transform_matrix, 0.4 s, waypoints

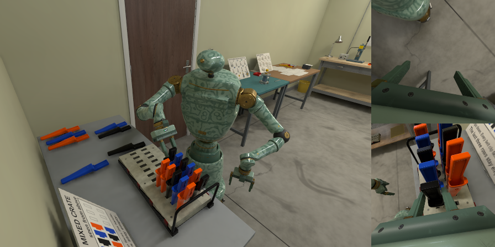R 613 -16 960, 29 55 -78, 89 -46 0, 40. L 338 327 627, 0 0 -100, 0 100 0, 110. Base. Camera 1238 289 1515, -81 -31 -49, -39 92 6
right matrix: 0.362 0.886 0.289 0.613 0.695 -0.463 0.550 -0.016 0.621 0.002 -0.783 0.960; gripper: 0.040
left matrix: -1.000 -0.002 0.000 0.338 -0.002 1.000 0.001 0.327 0.000 0.001 -1.000 0.627; gripper: 0.110
base: 0.000 0.000 0.000

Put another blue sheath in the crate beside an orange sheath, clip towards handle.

right matrix: 0.364 0.886 0.287 0.613 0.703 -0.463 0.539 -0.018 0.611 0.006 -0.792 0.958; gripper: 0.052
left matrix: -1.000 -0.002 -0.001 0.339 -0.002 1.000 0.001 0.326 0.001 0.001 -1.000 0.627
